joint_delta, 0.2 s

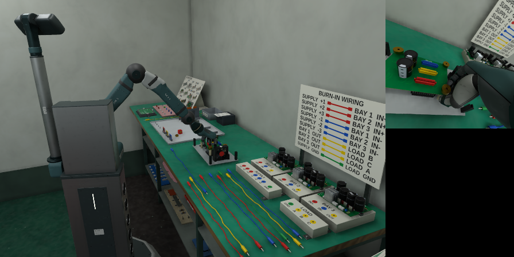R joints 81 33 108 -1 23, 179 -587 878, 24 -4 -97, -16 -99 0, 19, tips 16 23 124, 15 71 125, 6 43 73. Torso joints 581. Base. Camera -1343 -415 1527, 94 -5 -33, -6 -100 -3

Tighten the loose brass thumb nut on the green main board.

R500500499502493501t500500500i500500500m500500501 B500500500
